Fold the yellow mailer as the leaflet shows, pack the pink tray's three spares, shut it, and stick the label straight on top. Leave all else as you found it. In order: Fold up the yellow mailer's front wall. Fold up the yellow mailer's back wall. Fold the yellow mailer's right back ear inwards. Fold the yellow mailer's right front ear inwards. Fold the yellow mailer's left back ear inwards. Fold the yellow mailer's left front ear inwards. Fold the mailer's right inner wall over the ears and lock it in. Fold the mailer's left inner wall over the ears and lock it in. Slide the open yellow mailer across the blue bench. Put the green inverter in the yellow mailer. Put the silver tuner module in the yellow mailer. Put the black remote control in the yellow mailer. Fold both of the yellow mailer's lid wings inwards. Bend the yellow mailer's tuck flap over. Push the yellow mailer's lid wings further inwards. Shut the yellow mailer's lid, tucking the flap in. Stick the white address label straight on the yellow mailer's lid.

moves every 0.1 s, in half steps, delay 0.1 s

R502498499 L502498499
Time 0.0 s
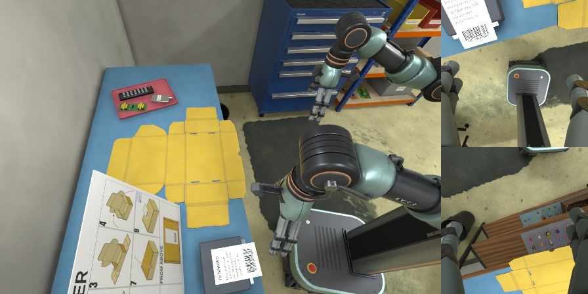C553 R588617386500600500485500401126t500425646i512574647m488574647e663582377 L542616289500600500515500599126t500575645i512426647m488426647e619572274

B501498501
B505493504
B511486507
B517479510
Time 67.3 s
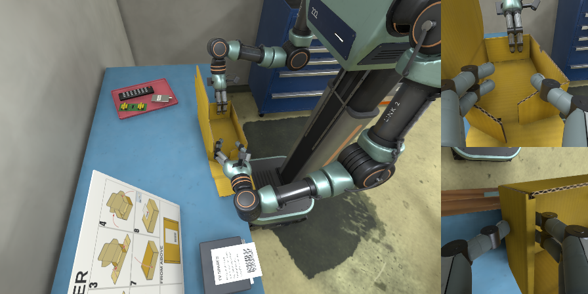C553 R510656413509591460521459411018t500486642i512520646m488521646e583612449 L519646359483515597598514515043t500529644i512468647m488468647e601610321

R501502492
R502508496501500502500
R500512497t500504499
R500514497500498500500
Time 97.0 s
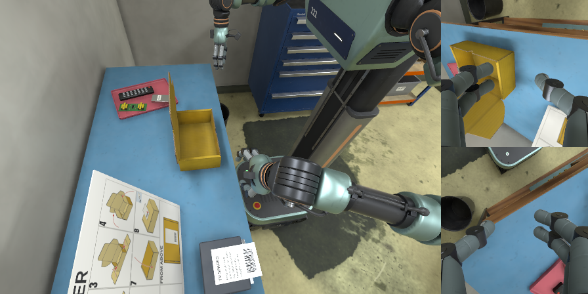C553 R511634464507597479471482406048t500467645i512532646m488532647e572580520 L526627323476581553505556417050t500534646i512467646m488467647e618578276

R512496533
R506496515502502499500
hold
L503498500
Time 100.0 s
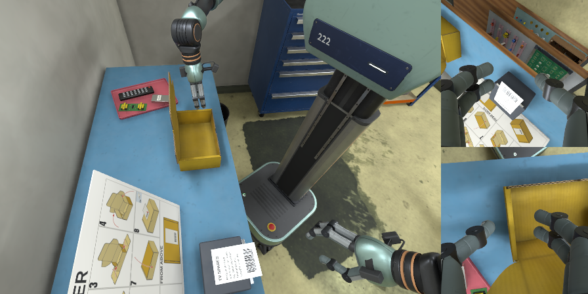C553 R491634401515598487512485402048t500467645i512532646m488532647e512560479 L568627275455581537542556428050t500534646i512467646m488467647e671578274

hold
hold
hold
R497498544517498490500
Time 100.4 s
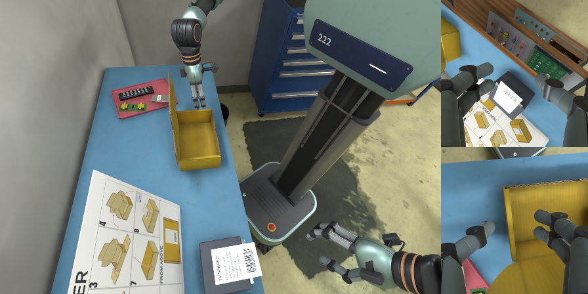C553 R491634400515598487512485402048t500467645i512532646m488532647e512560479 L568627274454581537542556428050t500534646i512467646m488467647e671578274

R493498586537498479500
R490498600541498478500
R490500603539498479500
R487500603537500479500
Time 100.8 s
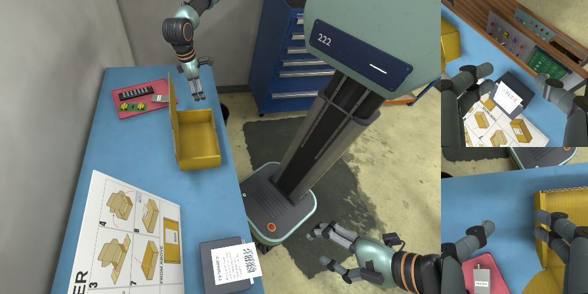C553 R490634415527596508513504401048t500467645i512532646m488532647e511559479 L568627274455581537542556428050t500534646i512467646m488467647e671578274

R476500593530500484500
R448500564518500497500
R420500525503500510500
R404500497491502519500
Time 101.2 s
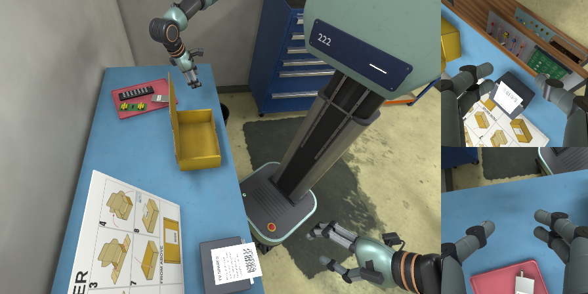C553 R483634434537589527514523404048t500467645i512532646m488532647e511561478 L568627275454581537542556428050t500534646i512467646m488467647e671578274

R404502480485502520500
R404502472483500522500
R404502472485500523500
R403502474485500523500
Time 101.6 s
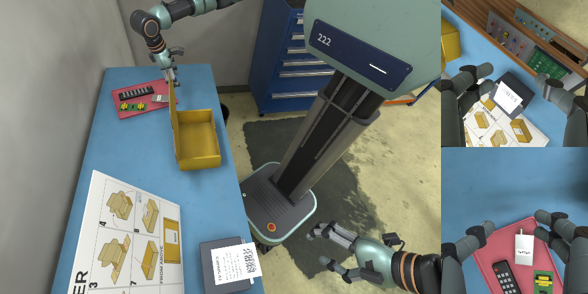C553 R461635432525595518510515402048t500467645i512532646m488532647e509571471 L567627274454581537542556428050t500534646i512467646m488467647e671578274

R403502474485500523500
R401506472485502523500
R410514473486502522500
R429540479488500518500
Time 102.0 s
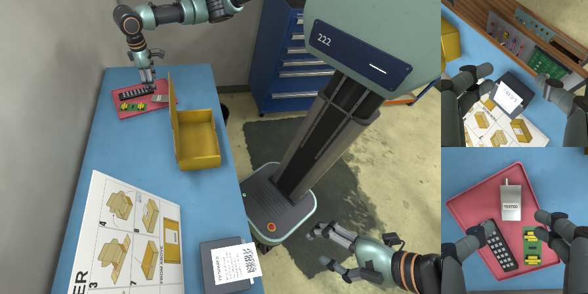C553 R439636426510599506507506400048t500467645i512532646m488532647e504578459 L567627274454581537542556428050t500534646i512467646m488467647e671578274

R456562487490500514500
R481544494
R494516499
hold
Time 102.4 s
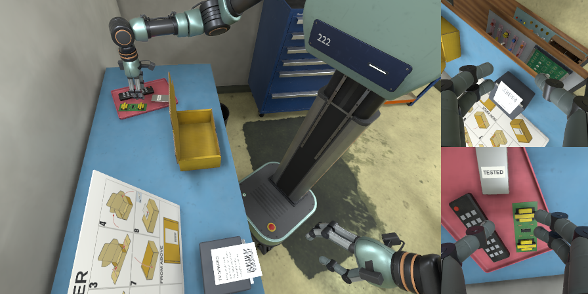C553 R428646423501600500507500400048t500467645i512532646m488532647e502583451 L567627274455581537542556428050t500534646i512467646m488467647e671578274

hold
hold
hold
R500496500
hold
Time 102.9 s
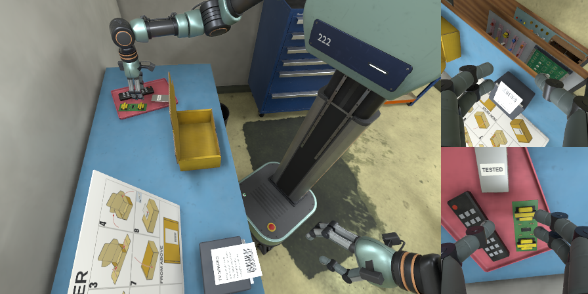C553 R428646423500600500507500400048t500467645i512532646m488532647e502583450 L568627274455581537542556428050t500534646i512467646m488467647e671578274

hold
hold
R498512494
R494526487500498500500
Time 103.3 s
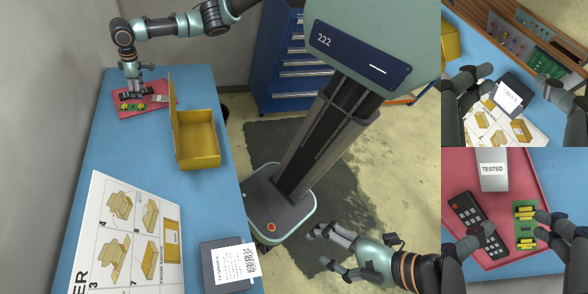C553 R427646423500600500507500400048t500467645i512532646m488532647e502583450 L568627274454581537542556428050t500534646i512467646m488467647e671578274

R491532484500496500500
R494532485
R499528491
R500524500
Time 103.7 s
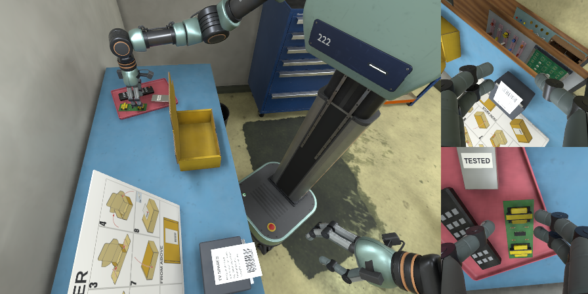C553 R426654419501600500509500400048t500467645i512532646m488532647e501586443 L567627274455581537542556428050t500534646i512467646m488467647e671578274

R502524503
R503524500
R502512499
hold
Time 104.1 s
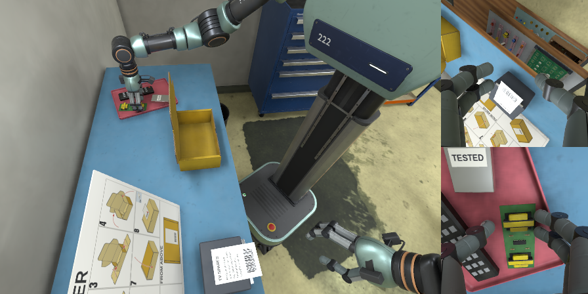C553 R426659419500600500508500400048t500467645i512532646m488532647e501588440 L568627275455581537542556428050t500534646i512467646m488467647e671578274

R501498502
hold
Rt500504500i500496500m500496500
R502498499m500495500
R501498494t500504500i500496500m500495500
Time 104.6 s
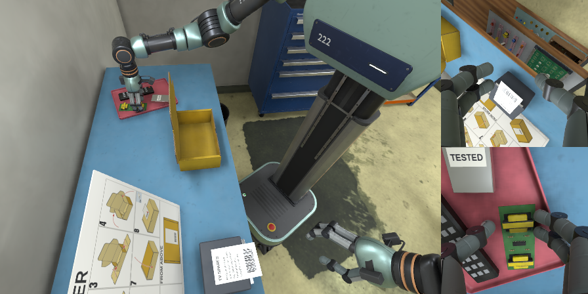C553 R426659419500600500508500400045t500468645i512530646m488530647e501588440 L568627274454581537542556428050t500534646i512467646m488467647e671578274

R501498492t500505500i500496500m500495500
R503498493i500496500m500495500
Rt500504500i500496500m500495500
Rt500499500i500496500m500500499
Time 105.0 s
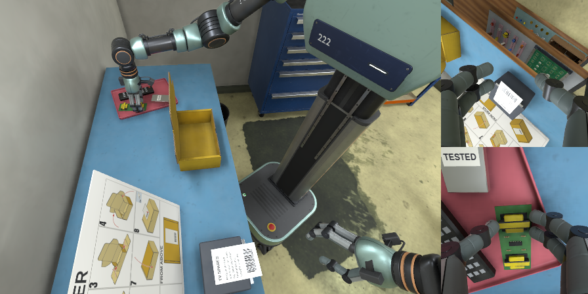C553 R426660418500600500508500400036t500473645i512525646m488525647e501588439 L568627274455581537542556428050t500534646i512467646m488467647e671578274

Rt500504499i500498500m500498499
R501496502t500510497i500495498m500493498
R501482502t500516495i500491497m500489497
R501462502t500516495i500490497m500488497
R503432500503498500500i500489497
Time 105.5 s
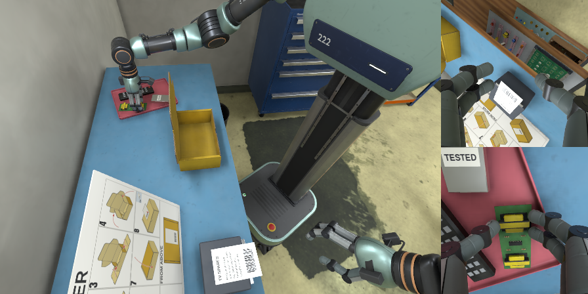C553 R425658418500600500508500400033t500474645i512524646m488525646e501588440 L567627274455581537542556428050t500534646i512467646m488467647e671578274

R507408503504498499500
R525404511509500499500
R547418521515500497500
R569448532519500496500
